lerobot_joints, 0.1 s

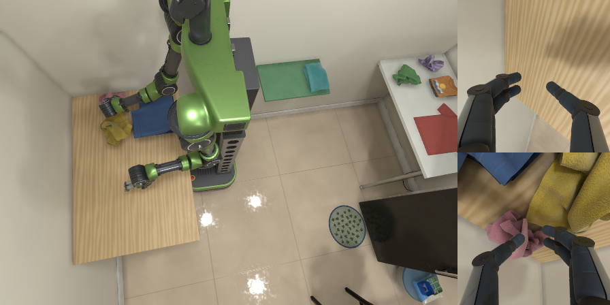R joints -12 13 67 -44 -97 -40, 555 -239 100, 29 -21 -93, 50 87 -5, 28, tips 0 -23 146, 12 22 147, -12 23 147. L joints 12 -16 119 0 -105 -5, 435 290 211, 61 8 -79, -78 -11 -62, 40, tips 0 29 146, 12 -28 147, -12 -28 147. Torso joints 818. Base. Camera 75 533 1524, -12 -27 -95, -99 14 9
{"right_j1.pos": -11.6, "right_j2.pos": 13.3, "right_j3.pos": 66.5, "right_j4.pos": -43.7, "right_j5.pos": -96.6, "right_j6.pos": -39.9, "right_grip.pos": 22, "right_thumb_x.pos": 0.0, "right_thumb_y.pos": -23.2, "right_thumb_z.pos": 145.6, "right_index_x.pos": 11.5, "right_index_y.pos": 21.8, "right_index_z.pos": 146.7, "right_middle_x.pos": -11.5, "right_middle_y.pos": 22.6, "right_middle_z.pos": 147.0, "left_j1.pos": 12.3, "left_j2.pos": -15.7, "left_j3.pos": 119.1, "left_j4.pos": 0.0, "left_j5.pos": -105.1, "left_j6.pos": -4.7, "left_grip.pos": 32, "left_thumb_x.pos": 0.0, "left_thumb_y.pos": 29.2, "left_thumb_z.pos": 145.6, "left_index_x.pos": 11.5, "left_index_y.pos": -28.2, "left_index_z.pos": 146.6, "left_middle_x.pos": -11.5, "left_middle_y.pos": -28.1, "left_middle_z.pos": 146.5, "t1.pos": 817.5, "forward.pos": 0.0, "left.pos": 0.0, "turn_left.pos": 0.0}

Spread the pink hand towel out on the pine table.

{"right_j1.pos": -11.4, "right_j2.pos": 14.4, "right_j3.pos": 63.5, "right_j4.pos": -41.6, "right_j5.pos": -100.0, "right_j6.pos": -28.6, "right_grip.pos": 22, "right_thumb_x.pos": 0.0, "right_thumb_y.pos": -23.5, "right_thumb_z.pos": 145.8, "right_index_x.pos": 11.5, "right_index_y.pos": 22.2, "right_index_z.pos": 146.8, "right_middle_x.pos": -11.5, "right_middle_y.pos": 22.8, "right_middle_z.pos": 147.1, "left_j1.pos": 12.3, "left_j2.pos": -15.7, "left_j3.pos": 119.1, "left_j4.pos": 0.0, "left_j5.pos": -105.2, "left_j6.pos": -4.7, "left_grip.pos": 32, "left_thumb_x.pos": 0.0, "left_thumb_y.pos": 29.6, "left_thumb_z.pos": 145.5, "left_index_x.pos": 11.5, "left_index_y.pos": -28.3, "left_index_z.pos": 146.6, "left_middle_x.pos": -11.5, "left_middle_y.pos": -28.3, "left_middle_z.pos": 146.5, "t1.pos": 817.6, "forward.pos": 0.0, "left.pos": 0.0, "turn_left.pos": 0.0}
